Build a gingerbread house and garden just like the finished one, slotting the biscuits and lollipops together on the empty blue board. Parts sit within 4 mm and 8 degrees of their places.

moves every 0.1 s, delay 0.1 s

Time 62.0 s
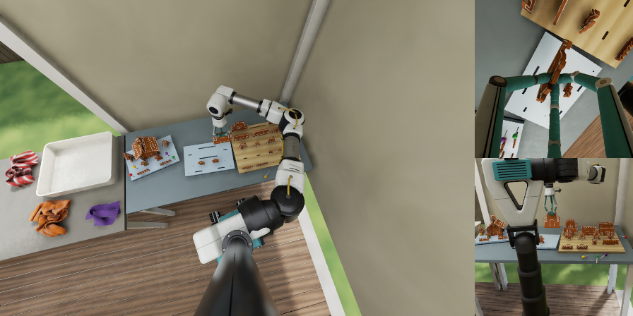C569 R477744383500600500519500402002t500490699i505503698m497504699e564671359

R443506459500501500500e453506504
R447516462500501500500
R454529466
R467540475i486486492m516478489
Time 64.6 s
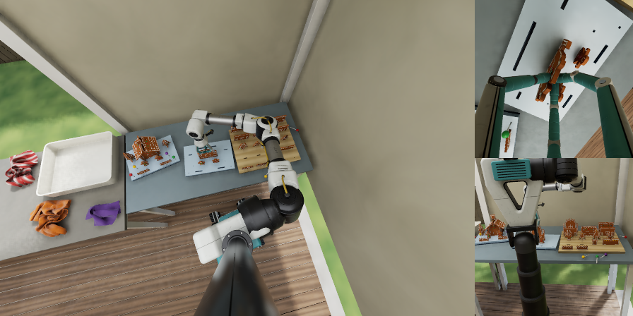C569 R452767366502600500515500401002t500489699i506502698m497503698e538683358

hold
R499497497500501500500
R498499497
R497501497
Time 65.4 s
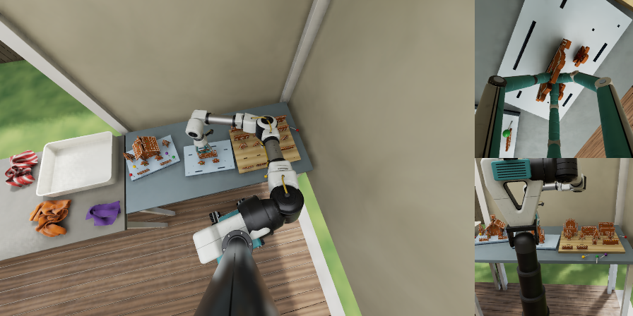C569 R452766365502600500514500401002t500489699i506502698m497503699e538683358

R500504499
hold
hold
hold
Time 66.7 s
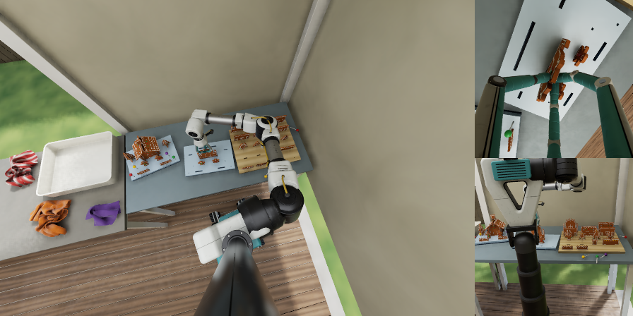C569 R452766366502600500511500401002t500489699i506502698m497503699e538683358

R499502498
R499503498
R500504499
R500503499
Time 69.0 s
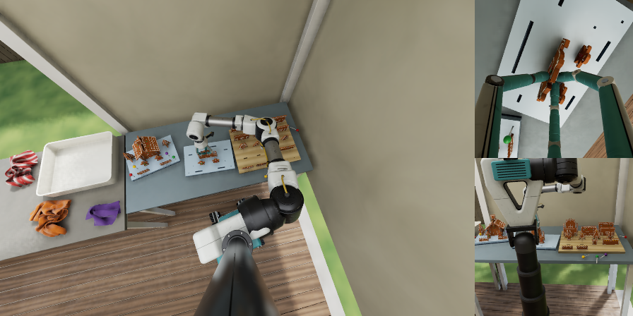C569 R452769365502600502510501400015t500482699i512506698m491506699e538684358

R500473500i512508501m486507500
R506469505t500497500
R513470512500499500500
R526478525500498500500
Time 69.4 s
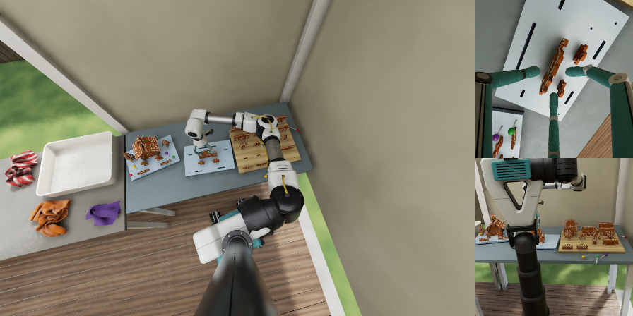C569 R452762366502600502510502400047t500468699i525514699m474515699e539681359

R537488536499497500500
R544495543499497500500
R547497546499497500500
R547497546500497500500
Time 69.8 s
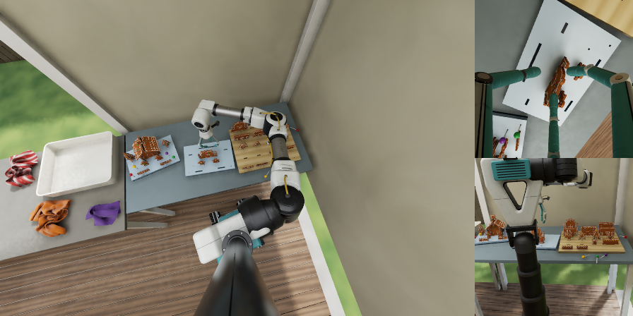C569 R463757376502600501512501401048t500469699i526515700m474515699e549677360

R547497546500497500500
R547498546500497500500
R547498546500497500500
R547498546500497501500
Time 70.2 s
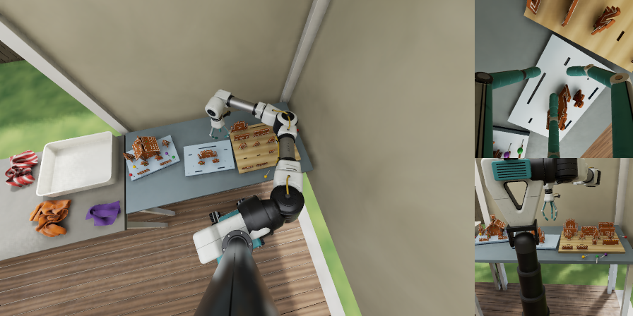C569 R480756394502600500516500401048t500469699i526515700m474515699e562675359

R546497546500496501500
R547498545
R546499544501497500500
R540504539501497500500
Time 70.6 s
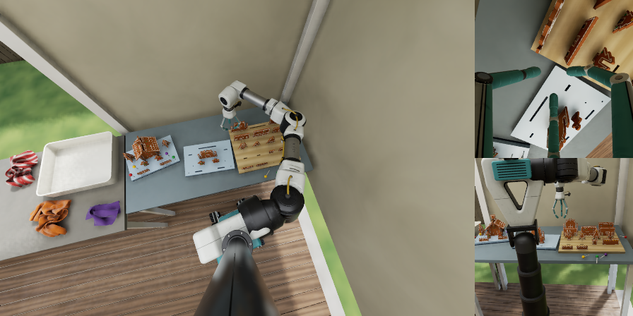C569 R494756408500600500520500402048t500469699i526515700m474515699e567674358

R533510532
R521514520
R510515509
R502510502
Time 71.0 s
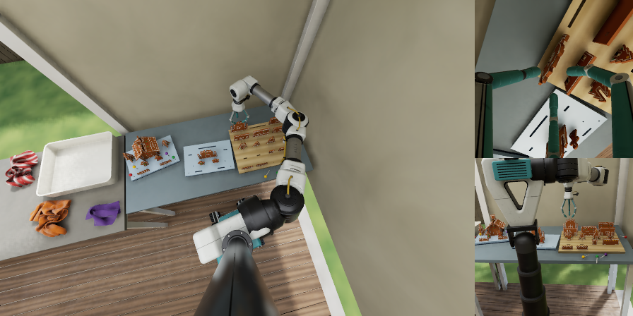C569 R506759420500600500523500403048t500469699i526515700m474515699e569674357

R500505499
hold
hold
hold
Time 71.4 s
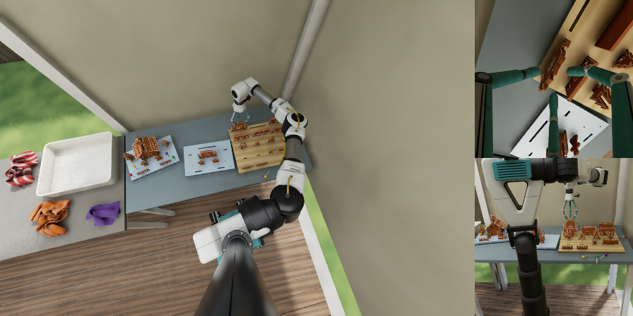C569 R507762421500600500523500403048t500469699i526515700m474515699e568675357

hold
R500503498t500505500i495498500m504498500
R501507497
R501515497t500505500i496498500
R500519498t500505500i496497500m504498500
R500519499500499500500i496497500
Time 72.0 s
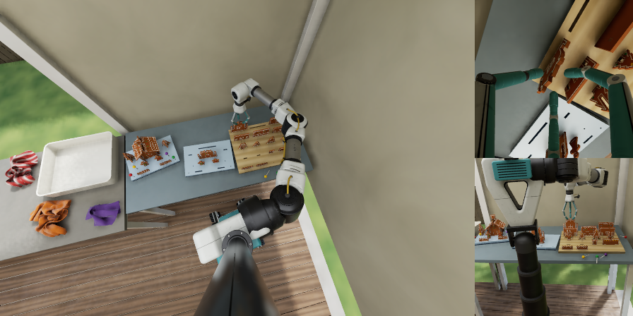C569 R507764421500600500523500403038t500475699i521513699m477513699e568676357

R499515499t500505500i496497500m503498500
Rt500504500i496498500m503498500
R499503499t500504500i496498500m503498500
Rt500504500i496498500m503498500
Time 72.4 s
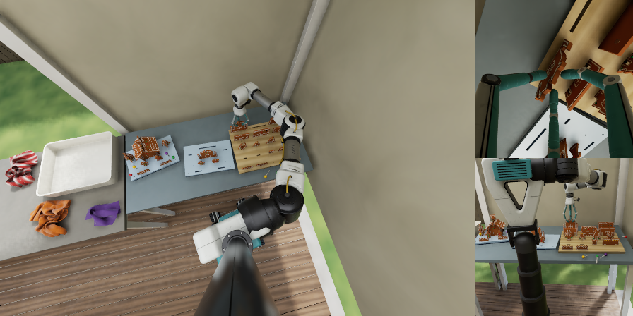C569 R507770421500600500523500403025t500482699i516509699m482510699e567679356

Rt500504500i496498500m503498500
Rt500504500i496498500m503498500
Rt500504500i496498500m503498500
Rt500504500i496497500m503498500
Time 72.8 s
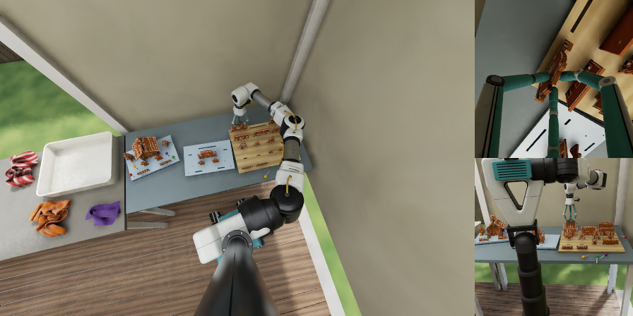C569 R507771421500600500523500403016t500486699i511507699m485508699e567679356

Rt500505500i496497500m503499501
Rt500499500i500499500m503499501
Rm504498500
Rm505497499
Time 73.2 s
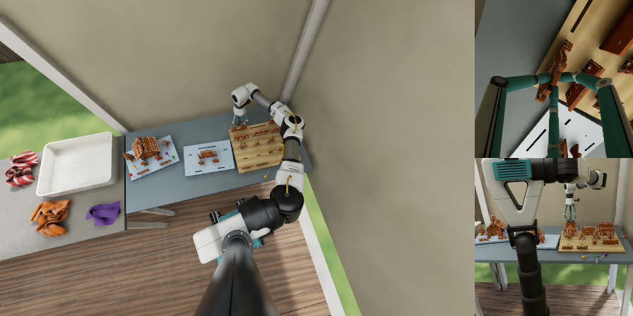C569 R507771421500600500523500403011t500488700i509506700m489506700e567679356

R499498498m505497500
R499493498m504497500
R499487498t500505498i494497497m504497498
R499480498t500513495i484491493m512492493
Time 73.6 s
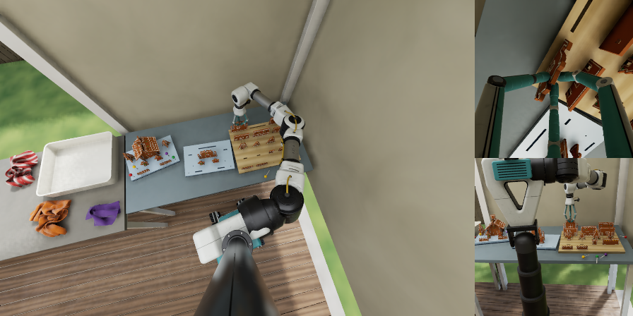C569 R507770421500600500523500403009t500486700i510505700m493504700e567679356

R496475496t500520492i477487489m520487489
R485475489500501500500t500521492i479486490m522486488
R471478481i481486490m521485488
R457484473500502500500
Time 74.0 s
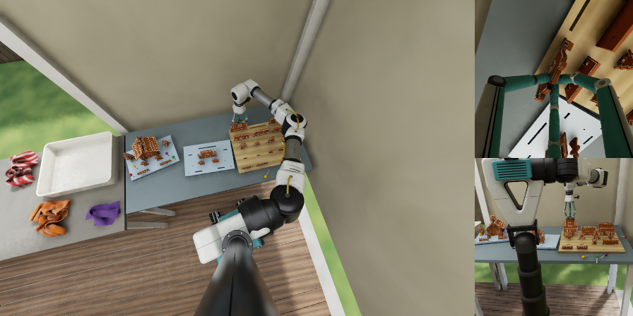C569 R505763419500600500523500403002t500489698i504504698m496504698e567675357

R449490468
R444494465i481485490
R443495464500502500500
R443495463
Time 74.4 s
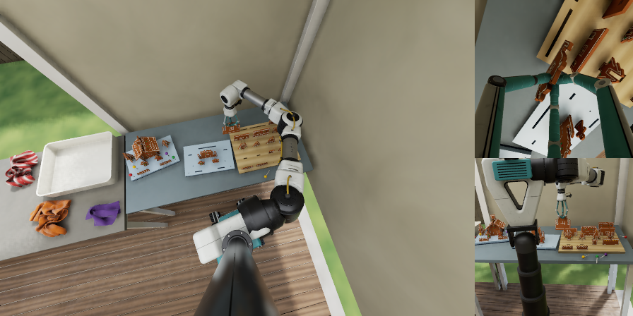C569 R490760411500600500521500402002t500489698i504504698m496504698e562675358

R444495463500502500500
R444495464t500519493i482485491m520484489e465500503
R443495464500502500500
R443495464
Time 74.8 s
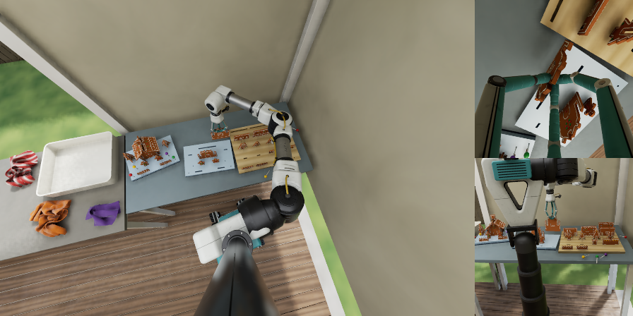C569 R472759399501600500520500402002t500489698i504503698m496503698e551676360

R445497464499502500500
R454505470i483484490m519483489
R465514477500501501500
R480520486
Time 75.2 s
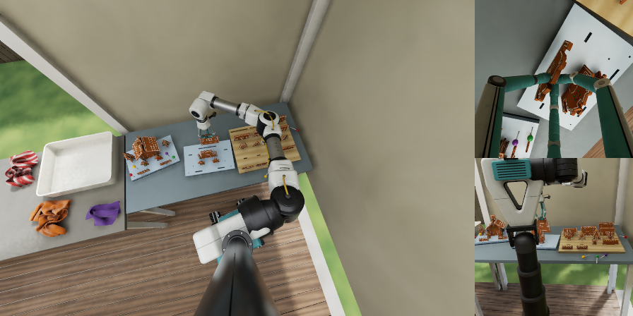C569 R452759387501600500517500402001t500489699i504503698m496503698e535678359

R491519493
R497512497
hold
hold
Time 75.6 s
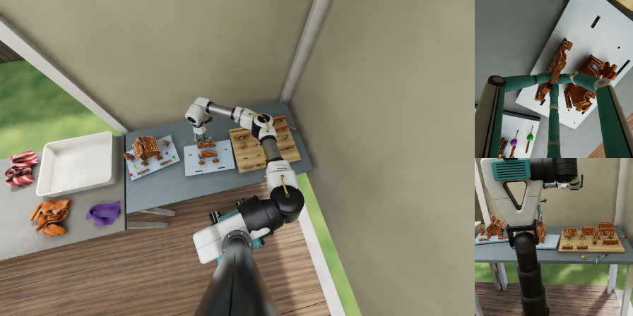C569 R449765385500600500517500401001t500489699i504503698m496503698e533680358

hold
Ri484483490
hold
R500499499500500499500m518482489
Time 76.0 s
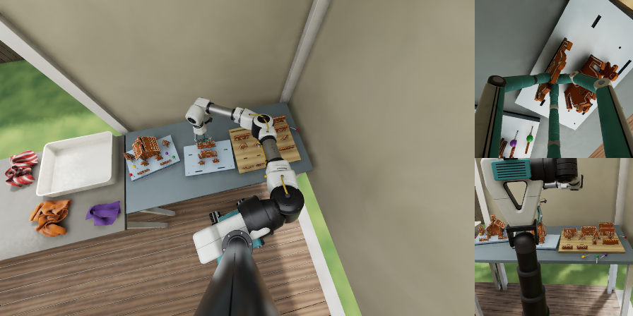C569 R449765385500600500517500401001t500489699i504503698m496503698e533680358

R501499500
R501499501500500498500
R501500500
hold
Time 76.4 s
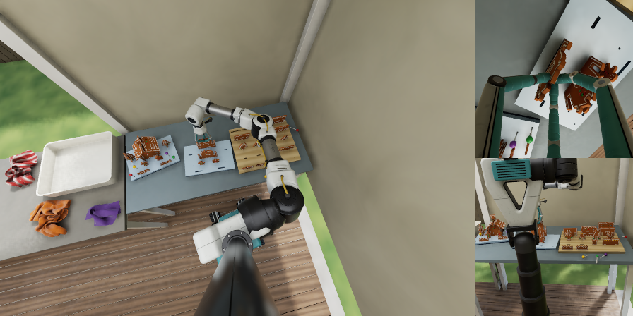C569 R449765385501600500517500401001t500488699i504502698m496502698e533680358

R500501499i485484491m517483489
R500502499
R500504499
R500504498
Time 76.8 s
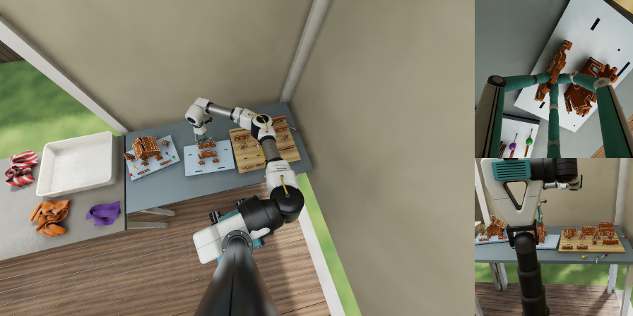C569 R449766386502600500517500401002t500488699i504502698m496502698e532681358

hold
hold
Ri486483491m517482489
hold
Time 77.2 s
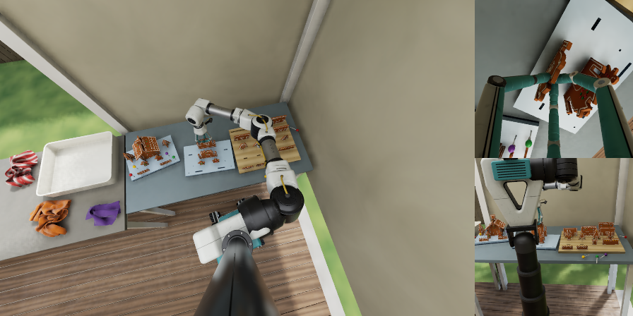C569 R449767385502600500517500401002t500488699i504502698m496502698e532681358

hold
R499501498501500500500
R498504497502500499500
R498506496503500499500t499521492i487484492m516482490
R497506496503500498500
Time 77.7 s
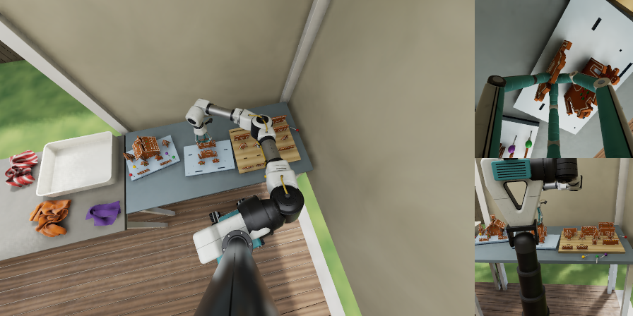C569 R449768385502600501517500401002t500488699i505502698m496502698e532681358

R498504497
hold
hold
hold
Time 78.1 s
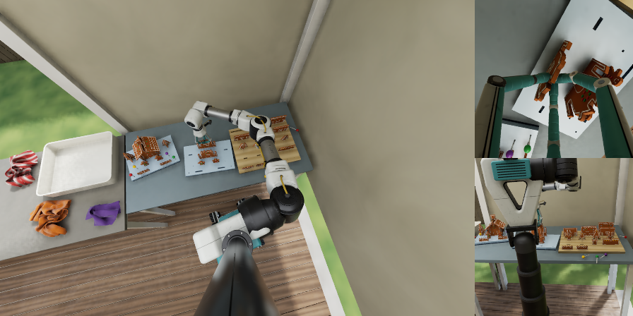C569 R449770385504600503517502402002t500488699i505502698m496502698e531682358

Rt500511496i494491496m508491495
R499498498t500500499i500500501m501500500
Rt500499500i501501500m499501500
Rt500499500i501501500m499501500
Rt500499500i502500499m498500499
R500497499t500498500i502501500m498501500
R500492499t500491500i511506500m488506500
R499486499t500486500i515509501m484509501
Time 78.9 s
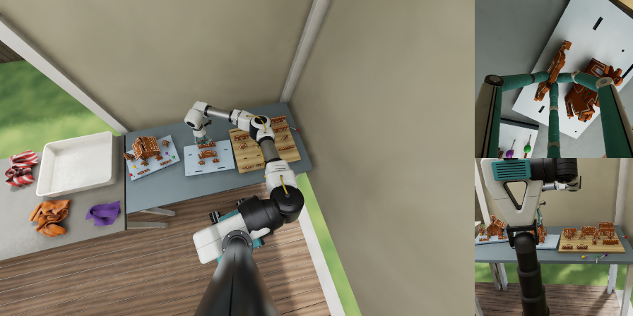C569 R449770385504600503517502402008t500484699i507504698m493504698e531682358

R499478498t500490500i513508501m487508501
R500473498t500497501
R507470500
R517472503t500501500m499501500
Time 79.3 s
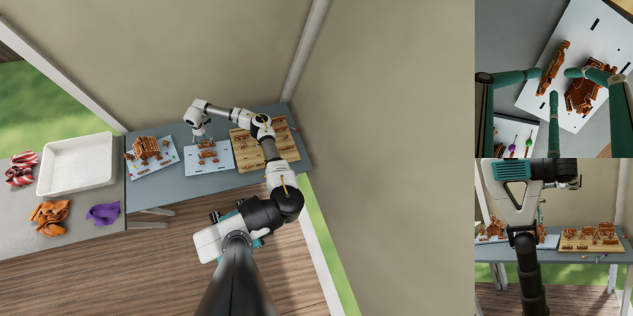C569 R449764385503600503517502402041t500472699i522513699m478513699e532679359

R534484508499499501500
R549497512
R559506515499498501500
R563510516
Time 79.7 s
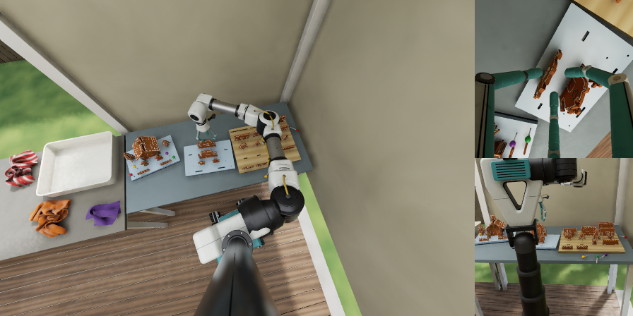C569 R458758387503600503518502402041t500473699i523513699m477514699e542676360

R563511517499498500500
R563511517499498500500
R562511517499498501500
R563511516
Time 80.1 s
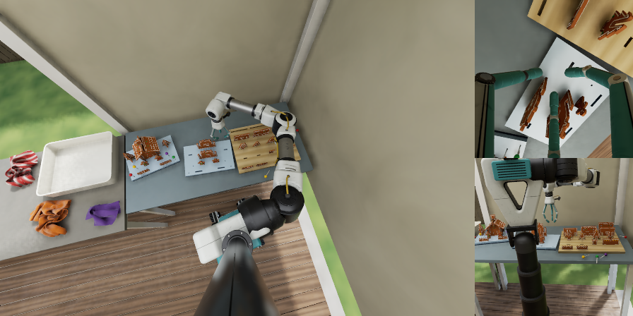C569 R479762393502600502520502402041t500473699i523513699m477514699e560677359

R563511516499499501500
R561511516499498500500
R554515514
R543519511499499500500
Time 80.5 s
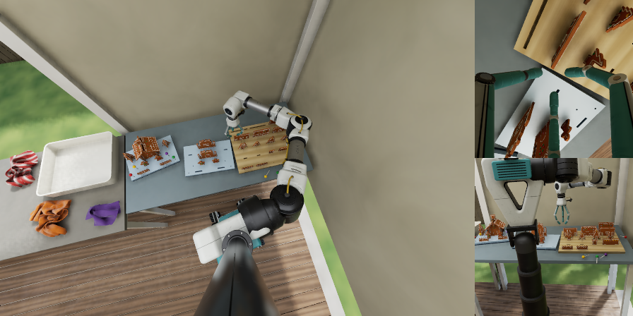C569 R500766399500600501522501402041t500473699i523513699m477514699e575677354

R527520506
R513519502
R504512500
hold
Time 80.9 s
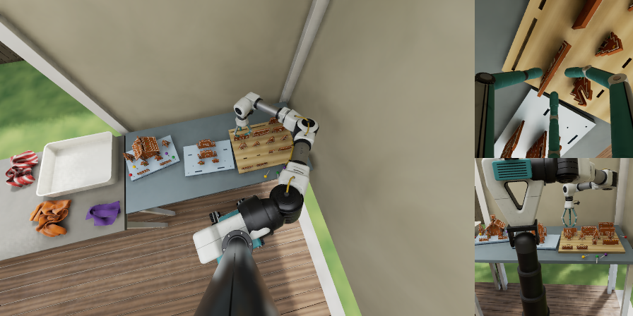C569 R511773402500600500522500403041t500473699i523513699m477514699e581678351

hold
hold
R500504498t500502500i498499500m502499500
R500510497500499500500t500505500i496498500m504497500
